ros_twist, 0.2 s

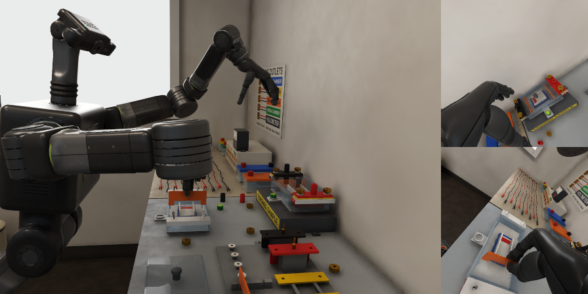R 358 42 120, -3 2 -100, 12 99 1, 0, tips 15 38 124, 23 50 126, 6 54 125, -10 43 56, -22 42 51. L 587 145 386, 0 0 -100, -100 0 0, 96, tips 15 12 123, 21 -106 124, 4 -106 125, -13 -107 122, -28 -104 102. Base. Camera 326 -903 442, 13 97 -19, 99 -13 3

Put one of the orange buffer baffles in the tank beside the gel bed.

right_twist: {linear: {x: 0.002, y: 0.002, z: -0.053}, angular: {x: 0.01, y: 0.04, z: -0.11}}
right_gripper: {position: 0.000}
right_thumb: {thumb_x: 0.000, thumb_y: 0.000, thumb_z: 0.000}
right_index: {index_x: 0.000, index_y: 0.000, index_z: 0.000}
right_middle: {middle_x: 0.000, middle_y: 0.000, middle_z: 0.000}
right_ring: {ring_x: 0.000, ring_y: 0.000, ring_z: 0.000}
right_little: {little_x: 0.000, little_y: 0.000, little_z: 0.000}
left_twist: {linear: {x: 0.000, y: 0.000, z: 0.000}, angular: {x: 0.00, y: 0.00, z: 0.00}}
left_gripper: {position: 0.096}
left_thumb: {thumb_x: 0.000, thumb_y: 0.000, thumb_z: 0.000}
left_index: {index_x: 0.000, index_y: 0.000, index_z: 0.000}
left_middle: {middle_x: 0.000, middle_y: 0.000, middle_z: 0.000}
left_ring: {ring_x: 0.000, ring_y: 0.000, ring_z: 0.000}
left_little: {little_x: 0.000, little_y: 0.000, little_z: 0.000}
cmd_vel: {linear: {x: 0.000, y: 0.000}, angular: {z: 0.00}}
